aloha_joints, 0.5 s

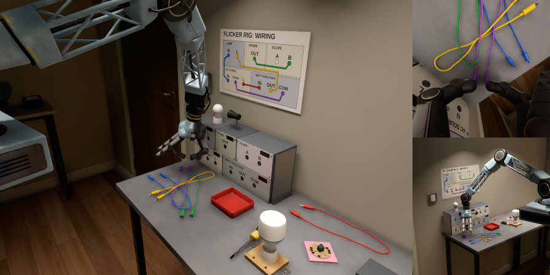R joints 17 66 30 88 -31 41 -107, 761 73 72, -11 13 -98, -64 75 17, 17, tips 0 -21 158, 30 123 159, 0 19 160, -30 123 159. Torso joints 678. Base. Camera -19 -688 620, 71 59 -38, 64 -77 -1
[0.298, 1.157, 0.519, 1.531, -0.540, 0.710, -1.874, 0.11, 0.000, -0.021, 0.158, 0.030, 0.123, 0.159, 0.000, 0.019, 0.160, -0.030, 0.123, 0.159, 0.678, 0.000, 0.000, 0.000]

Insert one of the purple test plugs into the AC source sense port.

[0.273, 1.255, 0.496, 1.449, -0.561, 0.690, -1.891, 0.11, 0.000, -0.021, 0.158, 0.030, 0.125, 0.157, 0.000, 0.019, 0.160, -0.030, 0.125, 0.157, 0.678, 0.000, 0.000, 0.000]
